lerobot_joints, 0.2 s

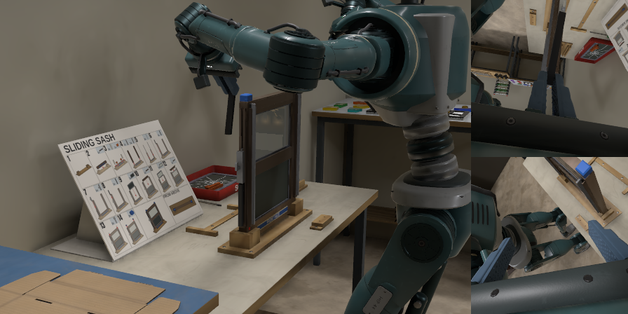R joints 112 96 -81 126 143 -88 -14, 267 -258 469, -2 70 -72, 83 -39 -40, 102. L joints 94 88 -82 119 136 -74 117, 346 247 407, 2 -74 -67, 100 -1 5, 9. Torso joints 429. Base. Camera -308 1478 558, 45 -87 -21, -89 -46 0
{"right_j1.pos": 111.7, "right_j2.pos": 95.5, "right_j3.pos": -81.1, "right_j4.pos": 126.2, "right_j5.pos": 143.3, "right_j6.pos": -88.1, "right_j7.pos": -13.7, "right_grip.pos": 93, "left_j1.pos": 93.5, "left_j2.pos": 88.1, "left_j3.pos": -81.5, "left_j4.pos": 119.0, "left_j5.pos": 136.5, "left_j6.pos": -73.7, "left_j7.pos": 117.3, "left_grip.pos": 8, "t1.pos": 429.3, "forward.pos": 0.0, "left.pos": 0.0, "turn_left.pos": 0.0}

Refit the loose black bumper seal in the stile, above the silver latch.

{"right_j1.pos": 111.4, "right_j2.pos": 95.9, "right_j3.pos": -81.5, "right_j4.pos": 126.5, "right_j5.pos": 143.0, "right_j6.pos": -87.7, "right_j7.pos": -14.3, "right_grip.pos": 93, "left_j1.pos": 97.4, "left_j2.pos": 82.2, "left_j3.pos": -81.5, "left_j4.pos": 116.7, "left_j5.pos": 142.4, "left_j6.pos": -71.4, "left_j7.pos": 123.5, "left_grip.pos": 7, "t1.pos": 433.0, "forward.pos": 0.1, "left.pos": 0.0, "turn_left.pos": 0.0}
